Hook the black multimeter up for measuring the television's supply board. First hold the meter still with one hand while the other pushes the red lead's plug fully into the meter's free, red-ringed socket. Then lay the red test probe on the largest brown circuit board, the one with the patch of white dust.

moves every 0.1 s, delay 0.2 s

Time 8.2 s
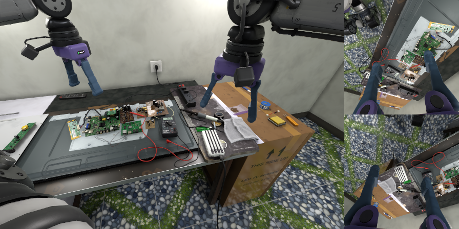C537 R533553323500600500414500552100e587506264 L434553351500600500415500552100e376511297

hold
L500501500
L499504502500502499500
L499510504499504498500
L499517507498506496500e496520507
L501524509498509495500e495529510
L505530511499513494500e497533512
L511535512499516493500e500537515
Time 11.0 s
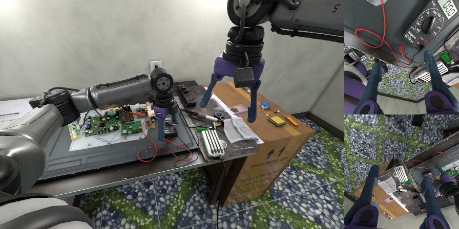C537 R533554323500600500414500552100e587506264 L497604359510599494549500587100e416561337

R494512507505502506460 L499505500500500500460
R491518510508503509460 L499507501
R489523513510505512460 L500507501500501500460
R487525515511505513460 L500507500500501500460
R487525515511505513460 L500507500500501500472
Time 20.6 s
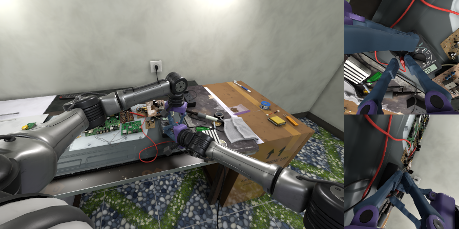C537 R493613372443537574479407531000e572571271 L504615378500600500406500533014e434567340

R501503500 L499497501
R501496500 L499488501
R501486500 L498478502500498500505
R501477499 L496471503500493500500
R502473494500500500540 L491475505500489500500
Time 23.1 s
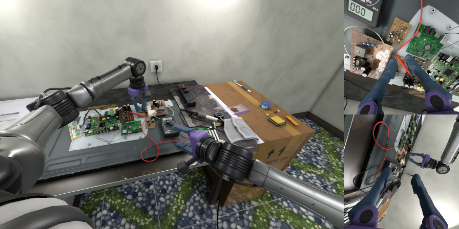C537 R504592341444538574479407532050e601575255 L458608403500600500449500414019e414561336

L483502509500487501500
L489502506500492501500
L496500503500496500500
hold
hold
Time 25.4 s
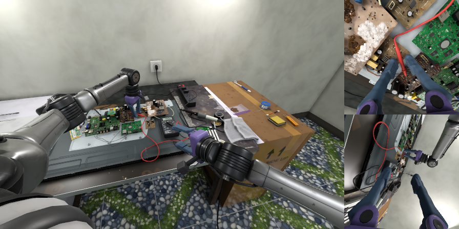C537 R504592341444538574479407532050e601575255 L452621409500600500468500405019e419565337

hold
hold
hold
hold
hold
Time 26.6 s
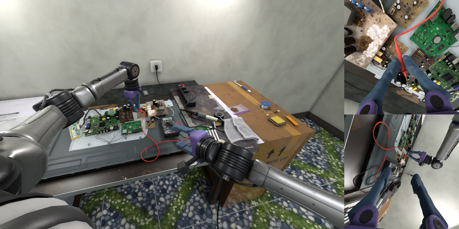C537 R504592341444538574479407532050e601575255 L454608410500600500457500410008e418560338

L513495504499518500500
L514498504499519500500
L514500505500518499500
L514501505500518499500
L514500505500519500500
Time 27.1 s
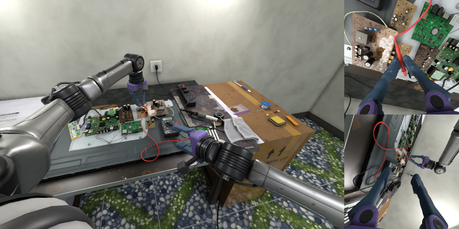C537 R504592341444538574479407532050e601575255 L461606412501600498428500430008e425558341

L514500504500518500500
L515503504499518499500
L516506505499518499500
L516511505500514500500
L513513504500510500500
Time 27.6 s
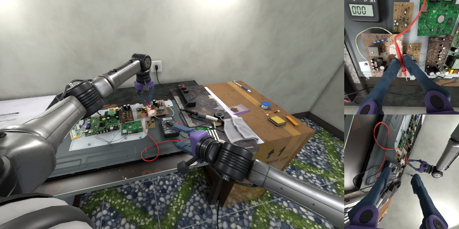C537 R504592341444538574479407532050e601575255 L469608414501600497410500456008e436556343

L507508503500506500500
hold
L500500500
hold
L500502500
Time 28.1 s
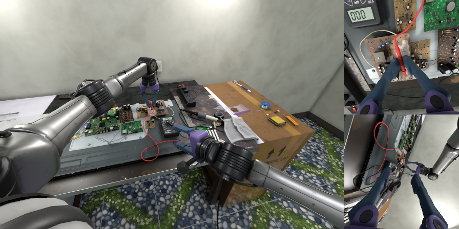C537 R504592341444538574479407532050e601575255 L472611416501600496406500465008e441557343

L500507499
L500513498
L500513499
L500510499
L500505500
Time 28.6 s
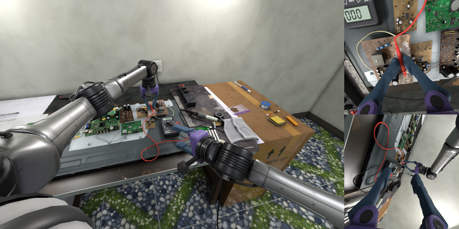C537 R504592341444538574479407532050e601575255 L472616415501600496406500465008e441559343

L500501500500500499509
hold
L500501500500500500500
hold
hold
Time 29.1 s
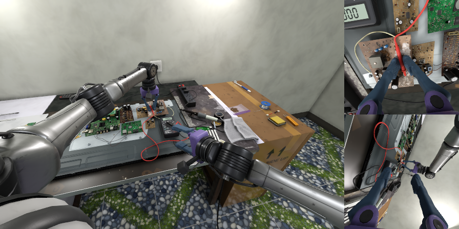C537 R504592341444538574479407532050e601575255 L472617415502600497406500465017e441559343

hold
L499494500
L499485500500500500533
L500473498
L499466492
L496464482e470492498
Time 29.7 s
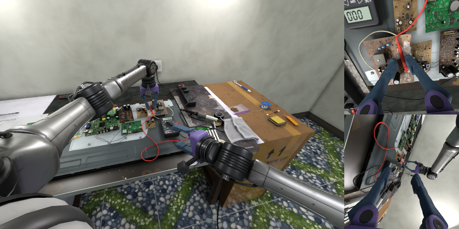C537 R504592341444538574479407532050e601575255 L472608414501600497406500465048e439557343

L495466474
L495472475
L497481481
L498491490
hold
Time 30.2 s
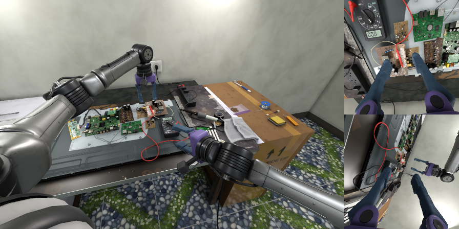C537 R504592341444538574479407532050e601575255 L470593403501600497406500465050e424555341

L500500499
hold
hold
hold
hold
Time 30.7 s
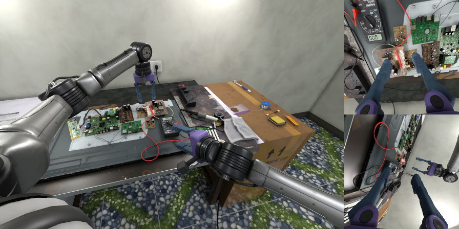C537 R504592341444538574479407532050e601575255 L470593403501600497406500465050e423555341

hold
hold
hold
hold
hold
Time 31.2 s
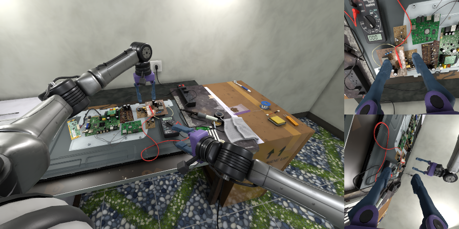C537 R504592341444538574479407532050e601575255 L470593403501600497406500465050e423555341

hold
hold
hold
hold
hold
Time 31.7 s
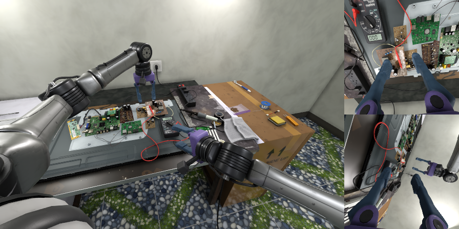C537 R504592341444538574479407532050e601575255 L470593403501600497406500465050e423555341

done
